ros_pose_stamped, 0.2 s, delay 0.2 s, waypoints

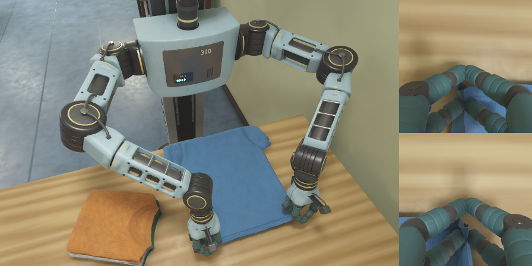R 600 -108 857, 38 0 -93, 0 -100 0, 0, tips 19 -3 131, 19 6 133, -19 7 132, -19 -7 132. L 603 198 858, 38 0 -92, 0 -100 0, 0, tips 19 4 131, 19 -5 133, -19 -8 129, -19 7 128. Base. Camera 711 -173 1567, -57 19 -80, 30 95 1
right_pose: {position: {x: 0.5995, y: -0.1075, z: 0.8574}, orientation: {x: -0.981, y: -0.001, z: -0.193, w: 0.000}}
right_gripper: {position: 0.0000}
right_thumb: {thumb_x: 0.0186, thumb_y: -0.0031, thumb_z: 0.1308}
right_index: {index_x: 0.0186, index_y: 0.0058, index_z: 0.1327}
right_middle: {middle_x: -0.0186, middle_y: 0.0074, middle_z: 0.1324}
right_ring: {ring_x: -0.0186, ring_y: -0.0073, ring_z: 0.1324}
left_pose: {position: {x: 0.6033, y: 0.1978, z: 0.8579}, orientation: {x: 0.981, y: 0.003, z: 0.194, w: 0.001}}
left_gripper: {position: 0.0000}
left_thumb: {thumb_x: 0.0187, thumb_y: 0.0043, thumb_z: 0.1310}
left_index: {index_x: 0.0186, index_y: -0.0046, index_z: 0.1326}
left_middle: {middle_x: -0.0186, middle_y: -0.0085, middle_z: 0.1286}
left_ring: {ring_x: -0.0186, ring_y: 0.0069, ring_z: 0.1281}
base: {forward: 0.0000, left: 0.0000, turn_left: 0.000}

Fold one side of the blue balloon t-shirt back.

right_pose: {position: {x: 0.6039, y: -0.1068, z: 0.8474}, orientation: {x: -0.981, y: -0.001, z: -0.192, w: -0.002}}
right_thumb: {thumb_x: 0.0186, thumb_y: 0.0237, thumb_z: 0.1116}
right_index: {index_x: 0.0186, index_y: -0.0358, index_z: 0.0978}
right_middle: {middle_x: -0.0186, middle_y: -0.0344, middle_z: 0.0985}
right_ring: {ring_x: -0.0186, ring_y: 0.0348, ring_z: 0.0986}
left_pose: {position: {x: 0.6077, y: 0.1985, z: 0.8479}, orientation: {x: 0.981, y: 0.002, z: 0.193, w: 0.002}}
left_thumb: {thumb_x: 0.0187, thumb_y: -0.0231, thumb_z: 0.1122}
left_index: {index_x: 0.0186, index_y: 0.0360, index_z: 0.0979}
left_middle: {middle_x: -0.0186, middle_y: 0.0240, middle_z: 0.1054}
left_ring: {ring_x: -0.0186, ring_y: -0.0239, ring_z: 0.1061}
base: {forward: 0.0002, left: 0.0000, turn_left: 0.000}
